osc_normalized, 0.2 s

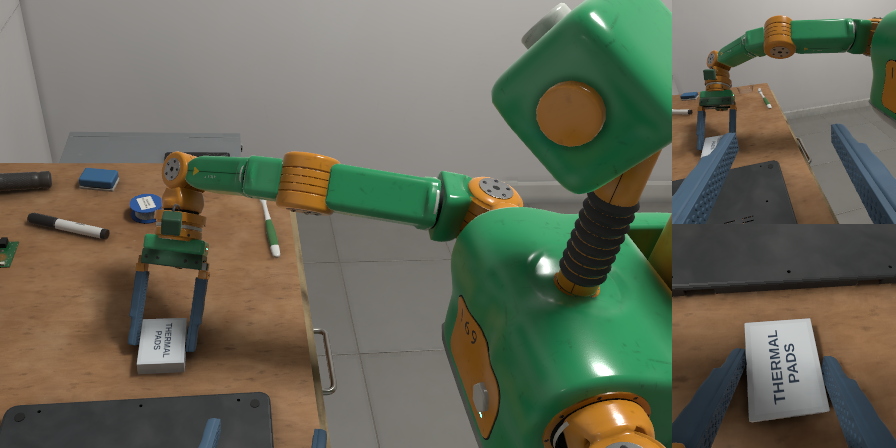R 473 -196 19, 15 67 -73, 98 -20 1, 65. L 357 96 208, -22 -96 -17, -98 21 3, 80. Camera 387 420 697, -17 -77 -61, -99 14 9

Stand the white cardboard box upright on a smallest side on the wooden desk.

[0.000, -0.001, 0.121, 0.000, 0.000, 0.000, -0.57, 0.000, 0.000, 0.000, 0.000, 0.000, 0.000, -1.00]
